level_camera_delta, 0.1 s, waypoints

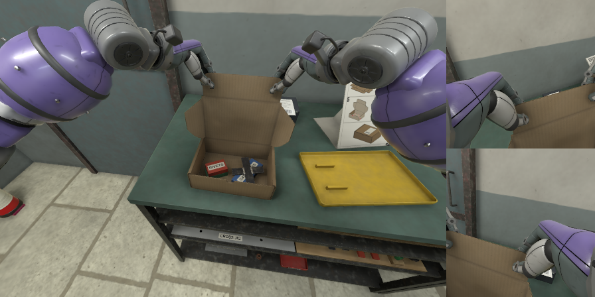R 127 201 407, -42 84 33, 16 -29 94, 0, tips 16 38 124, 21 53 125, 4 51 125, -12 50 122. L -31 199 434, 51 84 18, -16 30 -94, 1, tips 15 -37 124, 21 -54 126, 3 -51 126, -12 -51 122. Base. Head 10 46. Camera 466, 0 72 70, 100 0 0

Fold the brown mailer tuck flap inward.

R498508490527500495501t503533483i499483491m501490495r501494497 L498509490527500496499t504473487i498518490m501510495r500504500 B499501500 E499501
